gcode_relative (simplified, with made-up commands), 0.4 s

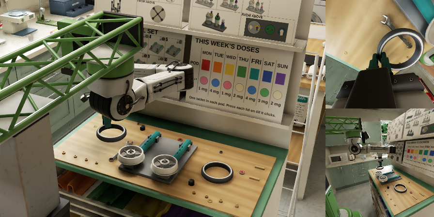R 671 254 114, 1 1 -100, -64 -76 -1, 13. Base. Camera -693 -661 1059, 80 38 -47, 43 -90 1

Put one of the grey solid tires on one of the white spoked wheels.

G91 G1 X-44.8 Y-88.3 Z28.7 A0.0 B0.0 C0.0 S0.4
